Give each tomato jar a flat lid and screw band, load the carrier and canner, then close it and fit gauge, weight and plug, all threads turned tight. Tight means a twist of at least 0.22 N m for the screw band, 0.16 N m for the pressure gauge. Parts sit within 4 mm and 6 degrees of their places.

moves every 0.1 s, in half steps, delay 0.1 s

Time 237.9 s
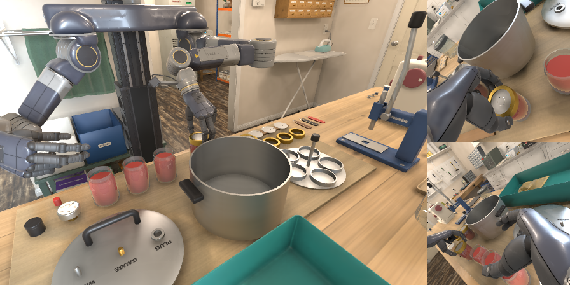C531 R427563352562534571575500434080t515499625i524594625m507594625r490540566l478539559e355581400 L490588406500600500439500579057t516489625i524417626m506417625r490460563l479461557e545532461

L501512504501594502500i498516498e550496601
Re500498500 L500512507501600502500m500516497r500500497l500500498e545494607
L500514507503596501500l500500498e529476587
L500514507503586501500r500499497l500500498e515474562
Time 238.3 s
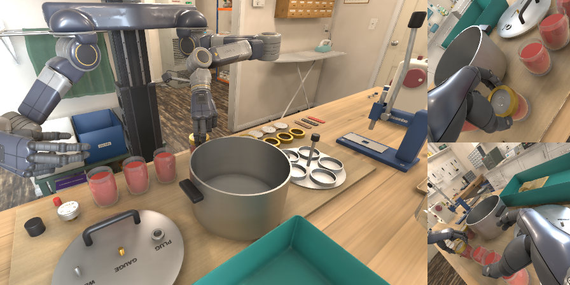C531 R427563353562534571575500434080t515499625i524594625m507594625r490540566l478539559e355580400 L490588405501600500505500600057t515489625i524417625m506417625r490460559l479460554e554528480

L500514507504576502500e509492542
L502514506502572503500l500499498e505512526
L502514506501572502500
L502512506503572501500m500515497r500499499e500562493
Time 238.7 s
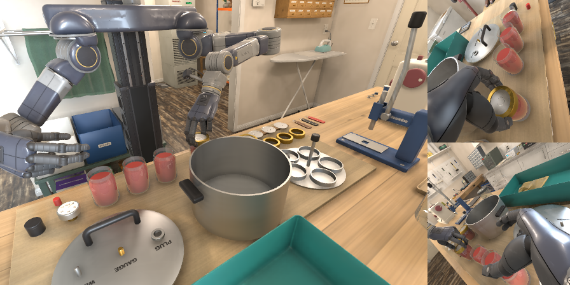C531 R427563352562534571575500434080t515499625i524594625m507594625r490540566l478539559e355581400 L490588405500600499557501582057t515490625i524418625m506418625r490459557l478459551e555529487

L502512506503574501500e493580478
L502514506503584501500
L502514506503598501500t502470494r499499499l500499500
L501512504503608498500e470528419
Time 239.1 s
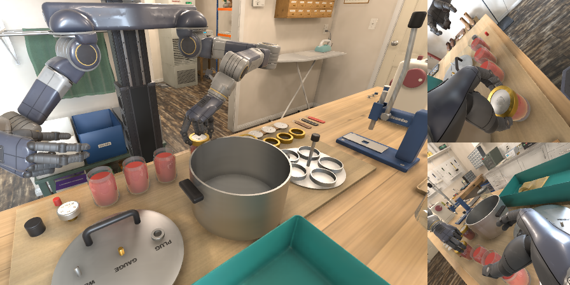C531 R427563353562534571575500434080t515499625i524594625m507594625r490540566l478539559e355580400 L490588405500600499594500534057t515490624i524418625m505418625r490458556l478459551e553542479

L501512504503612498500e461508406
R515500512 L501510504503614501500e452494400
R538502532 L502506503503614501500e445486402
R563504552 L502488503502586499500
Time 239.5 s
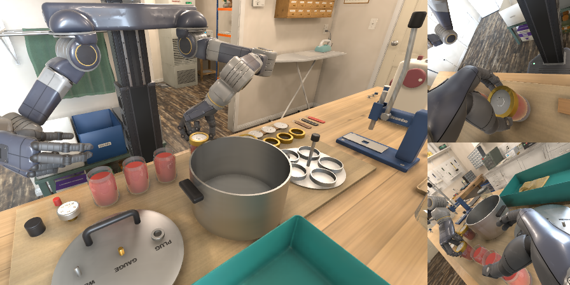C531 R431563355562534571575500434080t515499625i524594625m507594625r490540566l478539559e356582402 L490588405499600500588500452057t515490624i524418625m505418625r490458556l478458551e543541459

R582506565 L501462504502534499500
R593506575e525530519 L501442504500484500500e506470506
R593506578498500501500 L501434504499448498500e526482535
R592506576 L501440504499428498500e534490552
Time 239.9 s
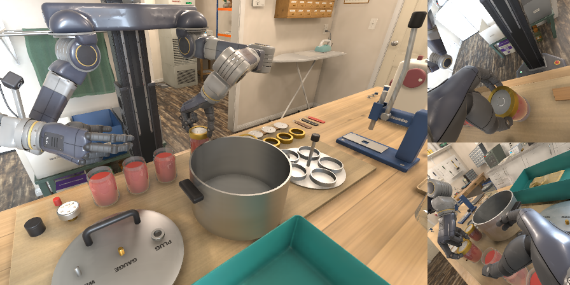C531 R450565370562534571575500434080t515499625i524594625m507594625r490540566l478539559e361589407 L491578405500600500589500455057t515490624i524418625m506418625r490458556l478458551e544536459

R592508573 L499448503500422500500e534488554
R592510573 L502454499500420500500e532484558
R592508573 L501454497500420500500e531474561
R585508570500500500500 L500454500498420501500e524466558
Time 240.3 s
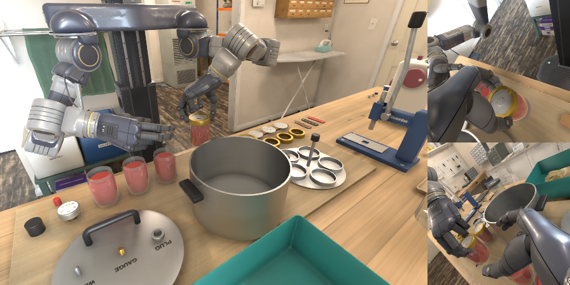C531 R471567385562534571575500434080t515499625i524594625m507594625r490540566l478539559e368593408 L491568405501600500599499513057t515490624i524418625m506418625r490458556l478458551e551532472

R575508563e534510494 L499454503498420501500e520460559
R560510554e530512494 L501456502500426500500e513452552
R544514545e523512502 L500464500500438500500e507450539
R534516540e517508511 L499474498498458501500e502460525
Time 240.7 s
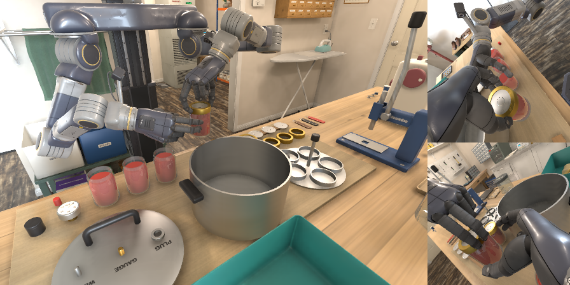C531 R485570397561534571575500434080t515499625i524594625m507594625r490540566l478539559e375596408 L492559404500600500578500563057t515490624i524418625m506418625r490458556l478458551e554522483

R530518538 L498488501500482500500
R528516534t500507500i500492500m500492500 L498496501500496500500t500470495r500499500
R522512529t500511500i500488500m500488500 L498498501
R512508518t500511500i500488500m500488500
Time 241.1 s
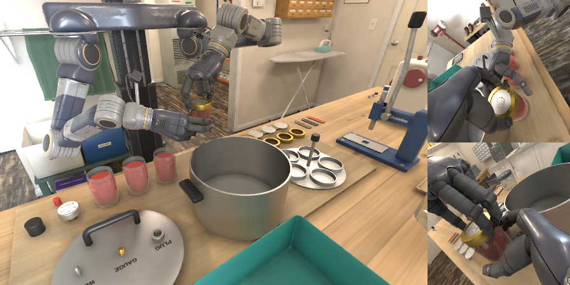C531 R491573404562534571575500434067t515505625i524587625m507587625r490540566l478539559e378598411 L492558404500600500572500569057t514490624i524418625m506418625r490457556l478458551e554520484

R504504509t500510500i500490500m500501500
Rt500499500i499500500m500499500 L497496502500500500500
Rt500509500i499496500m500494499r500500499l501500499
Rt501520498i499490499m499487498r500500497l501500497
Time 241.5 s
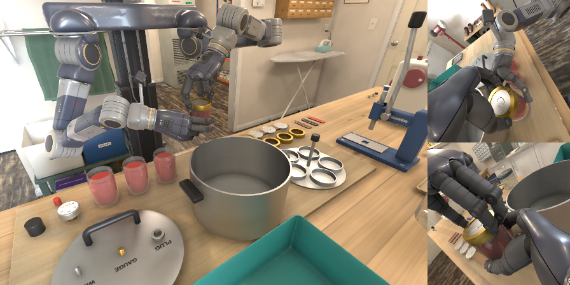C531 R492574405562534571575500434060t515509625i524583626m507584625r490540566l479539559e378598411 L492558404500600500572500569057t514490624i524418625m506418625r490457556l478458551e554520484

Rt502529495i499485498m499486497
Rr500500497l501500497 L498496501500520500500
Rt501529495i499483498m500484497r500500497l501500498 L498496501500558500500
Rl500500498 L498496501500584500500e484542433
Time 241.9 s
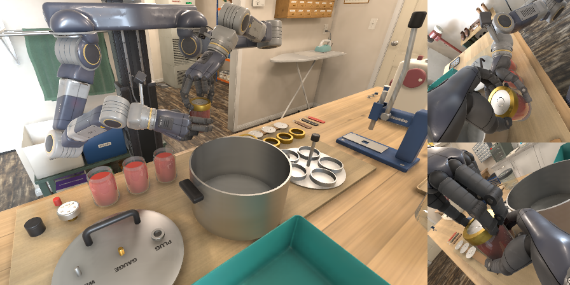C531 R492574405562534571575500434056t516511625i524582625m506582625r490540562l479539555e378598411 L492558404500600500585500553057t514490624i524418625m506418625r490457556l478458551e553524480

Rr500500497l500500498 L498496501500592500500
Rl500500498 L498496501500572500500t502470494e477512441
Ri498484498r500501497l500501498 L499496503500534500500
hold
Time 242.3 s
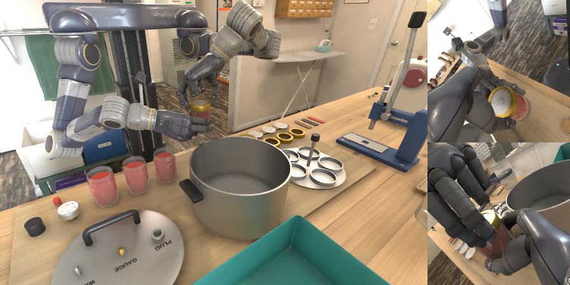C531 R492574405562534571575500434056t516511625i524582625m507582625r490540559l479540553e378598411 L492558404499600500600501507057t515490624i524418625m506418625r490457556l478458551e550528469

L499496506
Rr499501498l500501499 L499496503
L500496500502510499500
L498496501502524499500
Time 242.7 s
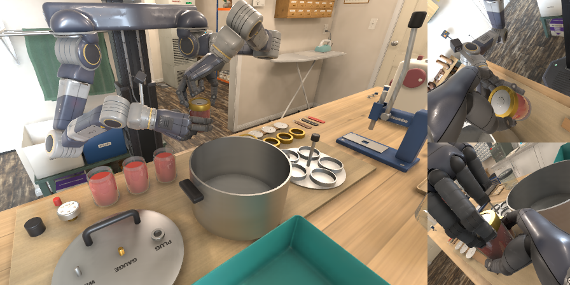C531 R492574405562534571575500434056t515511625i524582625m507582625r490541557l478541552e378598412 L492558404499600500600501504057t515489624i524418625m506417625r490457556l478458551e549528468

Rm499484496r500502499l500501499 L498496501499534498500
L498494501499536498500
L499494503499536498500e482494469
L499496503499538498500
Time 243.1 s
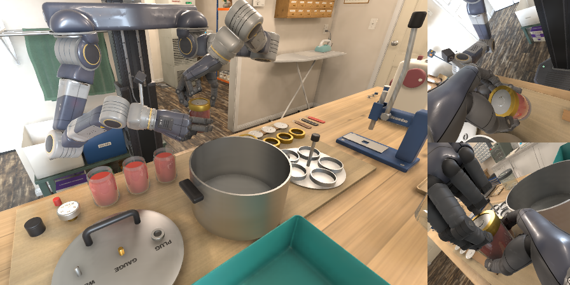C531 R492574405562534570575500434056t516511625i524582625m507582625r490543556l478542551e378598412 L492558404499600500598501479057t518489624i523417625m505418625r490457556l478458551e546529462

L499496503501534497500t496470494
R498498501500500500500 L499496503500494500500
Lt492470494i500516498
hold
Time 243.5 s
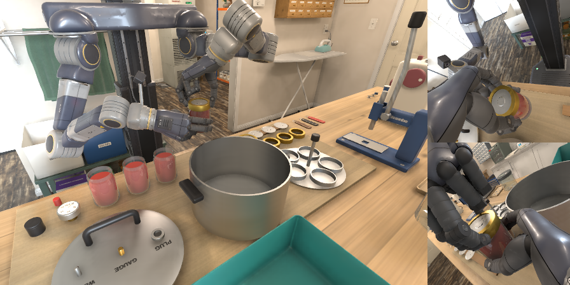C531 R492574405563534570574500433056t516510625i524581625m506581625r490543556l478542551e378598412 L492558404498600500597501475057t517489624i523417625m505418625r490457556l478458551e545530461

hold
hold
Rt499523497i499488499m500489498 L498498501499496498500t495472495i499515498
Rt500508500i500496500m500496500 L498496504499490498500t494475496i500513499m502513497
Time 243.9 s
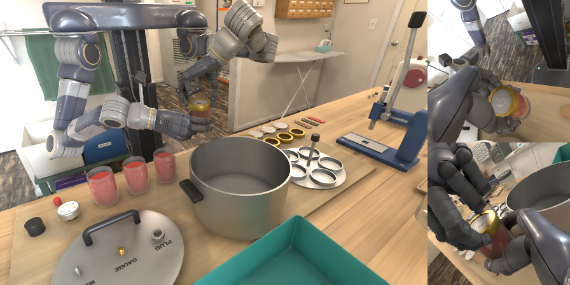C531 R492574405563534570574500433056t516510625i524581625m506582625r490543556l478542551e378598412 L491558404499600500597501477057t516489624i524417625m505418625r490457556l478458551e545530461

Rt500499500i500501500m500501500 Lt494476496
R497498502t500498500i500502500m500502500 L499496503t496477497i499511499m502512498
R488494493t500497500i500503500m500503500 Lt497478497m501512498e498492497
R478488481t500496500i500504500m500503500 Lt501479497i498510499
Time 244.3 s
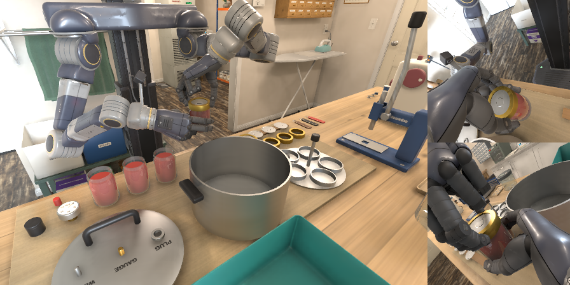C531 R491573404562535570575500433062t516508625i524585625m507585625r490543556l478542551e378598412 L491558404499600500598501480057t510490624i525418625m507417626r490457556l478458551e546529462

R472484473t500490500i500511500m500510500r500498504l500498504 Lt504480498
R467482469t499492500i499510500m500511500r500499504l500499503 L502494503500498500500t506480498
R466480467i500506500m500507500r500498507l501498506 L513476508500494500500i498509499m499512497
R469484468494498502500m500501500r500499504l501500503 L529460514499488498500
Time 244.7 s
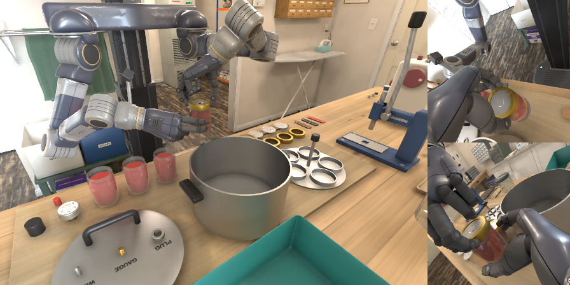C531 R485570397562534570575500433082t515499625i524596625m507596625r490541560l478540554e375596410 L493556405499600500598501481058t513490624i525418625m507417625r490457556l478458551e546528463

R468496473465486512500t500501500i500498500r500500503l500500503 L561474527499476498500e528492556
R467510476432476524500r500500502l500500502e473434417 L588498538500464500500e538504583
R468516481418470533500i500499500m500499500r500500502 L601512543502460499500e535510592
R467518483416468537500t500501500i500496500m500496500r500499503l501499502 L604514544502460499500e527512590
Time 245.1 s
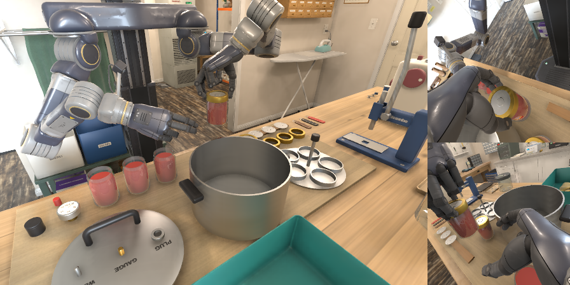C531 R476573390540576552587487452080t515500625i524594625m507595625r490541565l478540558e370584395 L513555412500600500600500509058t513490624i524418625m506417625r490457556l478458551e553528479

R467520483418468540500t500502500m500495500 L603514542500460500500e519512590
R467522483423470544500 L597518541501460497500t503480498m500510498e513514580
R472522487436474540500t500502500 L579538536501468497500e506526566
R477524491450480533500t500499500 L558564526500476500500e502536549
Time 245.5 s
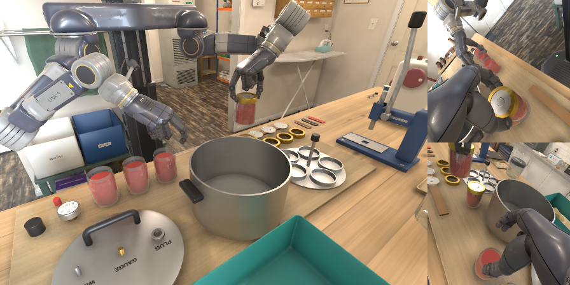C531 R469578385508599513597495475074t515502625i524591625m507590625r490540566l479539559e370565380 L531561420501600500594499533058t515490624i524418625m506418625r490457556l478458551e557532497

R487516494472488519500t500504500i500497500m500497500r500500499 L533588514500486500500e498546533
R493504497t500500499i500499500m499500500r500501500 L514596507e495552518
Rt500502500i500498500m500498500r500500499 L502584503501498497500e494546509
Ri500501500m500502500r500500501 L498564501e494534506
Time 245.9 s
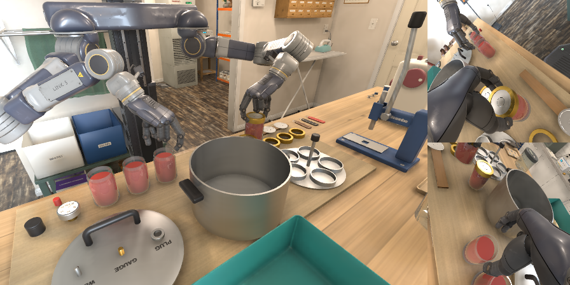C531 R467581384499600500598501481071t515503625i524589625m506589625r490540566l479539559e371561378 L537581421501600500592499540058t515490624i524418625m506418625r490457556l478458551e556543503

L497538502e497518502
L497520502e498510501
Ri500501500 L499512503e499506498
L498508501t501484499i499507500m500508499e499506498
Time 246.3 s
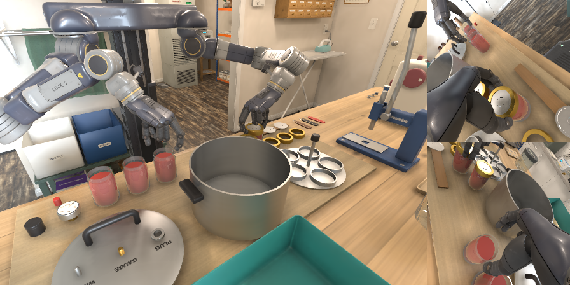C531 R467581384499600500598501481071t516504625i524590625m506590625r490540567l479539559e371561378 L537588422501600501592499540058t515490624i524418625m506418625r490457556l478458551e555546504

Rr500500499 L498504501498498501500t500495500i500502500m500503500e500500500
L498500501t500501500i500499500m500499500
L498490501500498500500t500501500i500497500m500497500
L497482499t500502500i500496500m500496500
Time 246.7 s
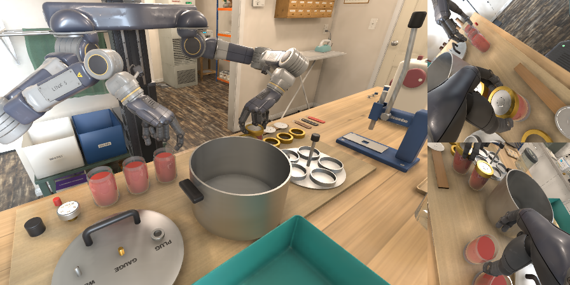C531 R467581384499600500598501481072t516504625i524590625m506590625r490540566l479539559e371561378 L537588422501600500591500541062t515493624i524416625m506416625r490457556l478458551e555546504

L497484499t500503500i500496500m500495500
Li500497500r500502503l501502502
Lt500501500m500498500r500501503l500501503
Lr500502506l501502505
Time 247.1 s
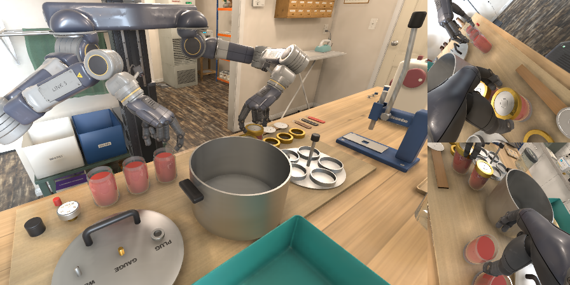C531 R467581384499600501598501481072t516504625i524590625m506590625r490540566l479539559e371561378 L536586421501600500591499541069t515496625i524412625m506412625r490458558l478459553e555545504

Lr500500504
Lr500500504l500500502
Li499499500r500500502l500500502
R497500499 Lr500500502
Lt500499500r500500502
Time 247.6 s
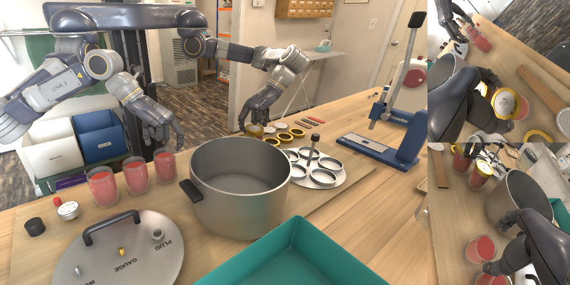C531 R467581384499600500598501481072t516504625i524590625m506590625r490540566l479539559e371561378 L537586421501600500591499541069t515495624i524412625m506412625r490459564l478460557e555545504

Ll500500502
Lr500501501
Lr500501501l501500501
R498510504 L499482503
R498530504497500499500 L499454506500496500500
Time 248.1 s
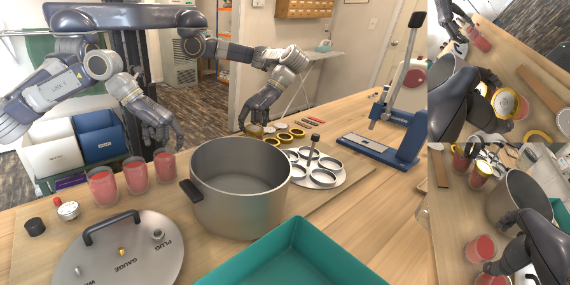C531 R467581384499600500598501481072t516504625i524590625m506590625r490540566l479539559e371562378 L537585421501600500591499541068t515495624i523412625m506412625r490460566l479461559e555545504

R498540504t499505500i500492500m500492500 L503448522500476500500
R498534504t499509500i500488500m500488500 L512466550502444499500e489492589
R498520504i500489500m500488500 L519486572500422500500e475494625
Rt500508500i500495500m500495500 L519498579498414501500
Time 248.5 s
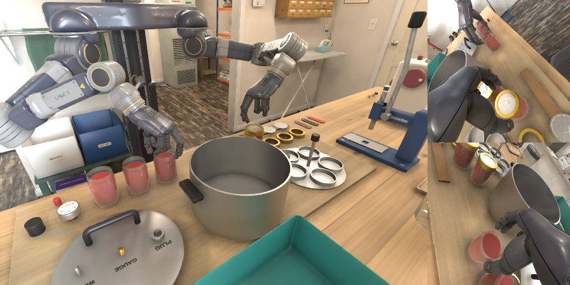C531 R467589384499600500598500481056t515510625i524581626m506581626r490540566l479539559e369566381 L539577428501600501576499565068t515495624i523412625m506412625r490460566l479460559e553542521

Rt501500500i500499500 L518514577500414500500
R498500501t502508499i499495499m500496498r500500498l500500498 L517534573500416500500e434512614
Rt502517498i499491499m500492498r500500497 L514556560500428500500e434518592
Rt502519498i499491499m500492498r500500497l501500497 L509576542500450500500e445534561
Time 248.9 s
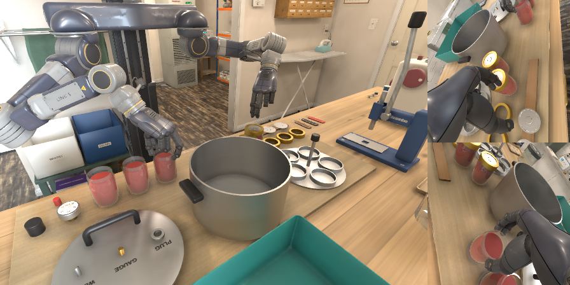C531 R467589384500600499598500481052t515511625i523579625m506579625r490540565l479539558e369567381 L543582445500600500522500598068t515495624i523412625m506412625r490460566l479461559e539545547

R502486503t502522496i499487498m500488497r500500497 L505578526500472500500e462536533
R511462509500502500500i499486498r500500497l501501498 L501564512500488500500e479528512
R531456528500510500500r500500497l500500498 L501540504500496500500
R555470554500520500500m500488498r500500497l500500498 L499516503
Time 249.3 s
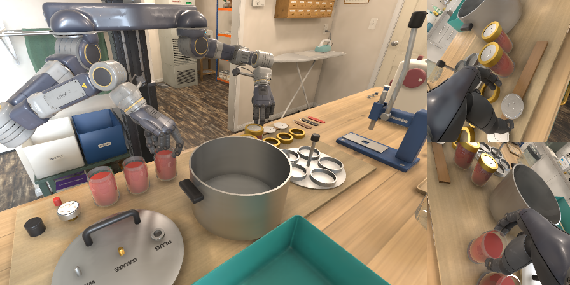C531 R469584385499600499598501479051t515512624i524578625m506577625r490540561l479540555e375563377 L544597449499600500503500600068t515495624i523412625m506412625r490460566l479461559e533552551

R571488570499526498500t501521497i499488498m500490498l500500498
R576496574499526498500t501520497r500501497l500501498e620482482
R567506564500522500500t501519498i499489499l500501498e608486493
R548518547500518500500t501518498i499490499m499491498e579498503
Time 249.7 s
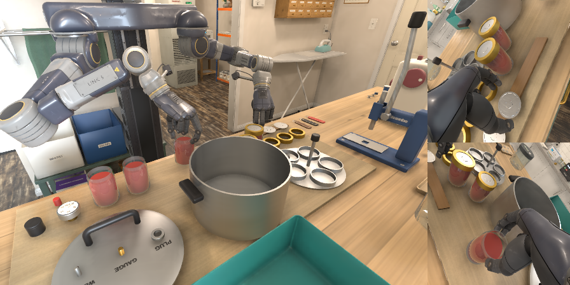C531 R485583400500600499593500462051t515512624i524578625m507577625r490540558l479540553e399559373 L545598449500600500503500600068t515495624i523412625m506412625r490460566l479461559e533552551

R526524528502512499500r499501499l500501499e542508508
R508520512t501517498i499491498m500492498
R497514502t500516498m500493498r500501499l500501499
R496510501t500515499i499492499r500502499
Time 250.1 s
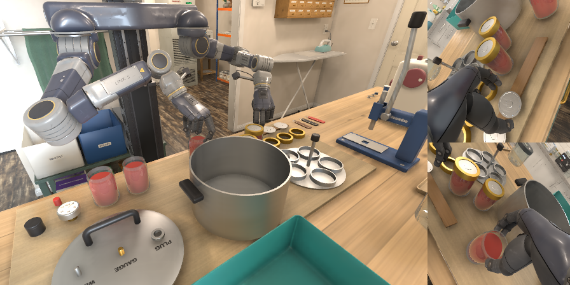C531 R490588405499600500590501456051t515511624i524577625m506577625r490541557l478541551e404561375 L545598449500600500503500600068t515495624i523412625m506412625r490460566l479461559e533552551

R497508499499498498500t500508500i500496500m500496500r500501500
Rt501500500i500500501m499500500r500499501l500500501
R496494501500498500500t500499500i500502500m500502500
R497484499t500498500i500503500m500503500r500499500
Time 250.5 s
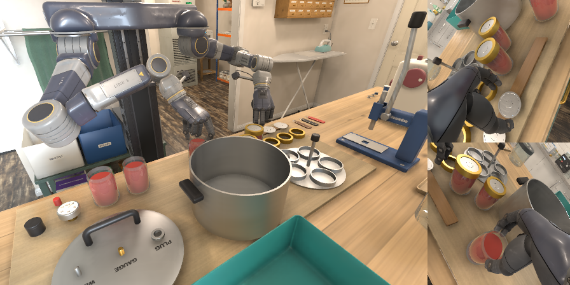C531 R490589405500600500590500457053t515509625i524578626m506577626r490542557l478542551e403562375 L544598450500600500503500600068t515495624i523412625m506412625r490460566l479461559e533552551

R498482501t500497500i500504500m500504500
R497488502t500494500i500509500m500510500r500500502l500499501
Rr500500504l501497503
Rt500499500r500499503l501499503
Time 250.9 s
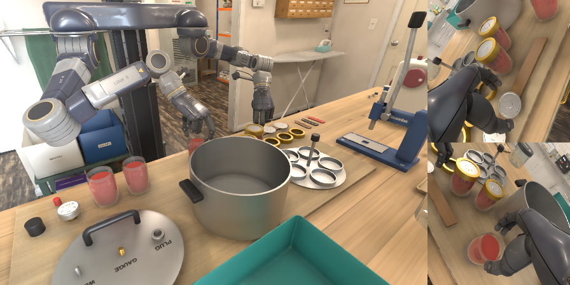C531 R490586405500600500590500457068t515503625i524587626m506587625r490541559l478540553e404561374 L545598449499600500503500600068t515495624i523412625m506412625r490460566l479461559e533552551

Rr500499506
Rl500500502
Rt500501500r500500504
R497500499l500500502
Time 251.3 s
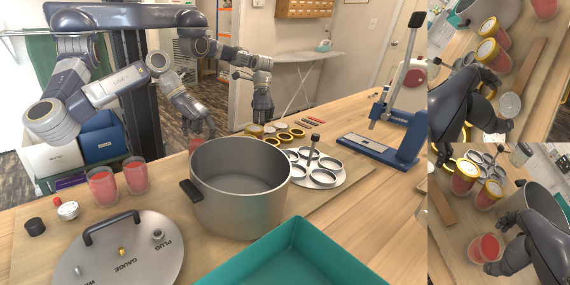C531 R490586405500600500590500457069t515505625i524588626m506588625r490540564l478540556e404561374 L545598449500600500503500600068t515495624i523412625m506412625r490460566l479461559e533552551

R496500498r500500501l500500502
Rr500500501
Rl500500502
R498498501
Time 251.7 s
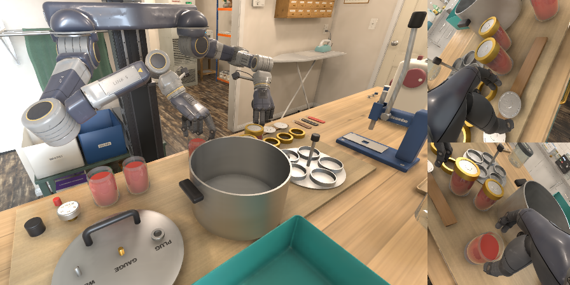C531 R490586405500600500590500457068t515505625i524588626m506588625r490540566l478540558e404561374 L545598449500600500503500600068t515495624i523412625m506412625r490460566l479461559e533552551

R498494501t500495500i500505500m500505500 L498502501
R493468497502500499500i500506500m500506500l501499501 L500514500
R482444488506500494500 L502528499501500497500
R450446461517504482500e415514499 L499530498
